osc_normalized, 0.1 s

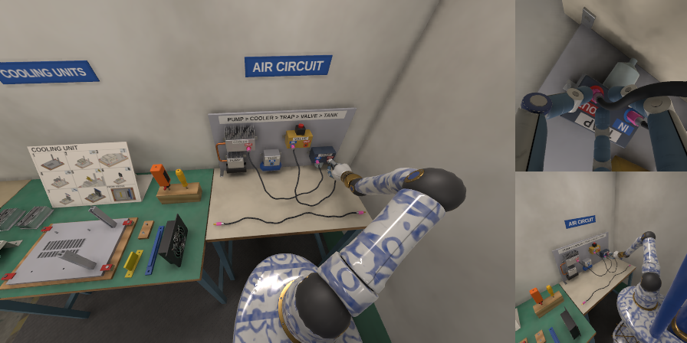R 646 -313 95, 92 -2 -39, -2 100 -9, 20, tips 0 -19 145, 15 9 147, -14 10 145. Base. Camera 21 143 736, 69 -6 -72, -9 -100 0

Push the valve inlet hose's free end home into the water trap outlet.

[-0.068, 0.003, 0.048, 0.047, 0.056, -0.075, 0.50, 0.000, 0.008, 0.006, 0.000, 0.000, 0.000, 0.000, 0.000, 0.000, 0.000, 0.000, 0.000]
